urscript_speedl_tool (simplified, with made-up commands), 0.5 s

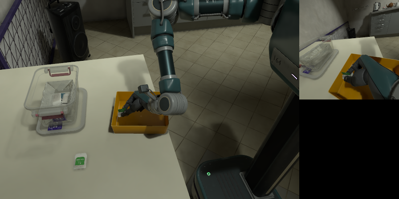R -94 623 582, -73 68 -10, -13 0 99, 0, tips 15 36 126, 17 53 126, 6 44 68, -10 42 60, -21 40 54. Camera 1432, 0 69 72, 100 0 0

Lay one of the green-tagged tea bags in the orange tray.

speedl(in_tool([-0.051, 0.008, 0.045, 0.00, 0.00, 0.00]), a=5)
rq_move(255)
set_thumb([0.000, 0.000, 0.000])
set_index([0.000, 0.000, 0.000])
set_middle([0.000, 0.000, 0.000])
set_ring([0.000, 0.000, 0.000])
set_little([0.000, 0.000, 0.000])
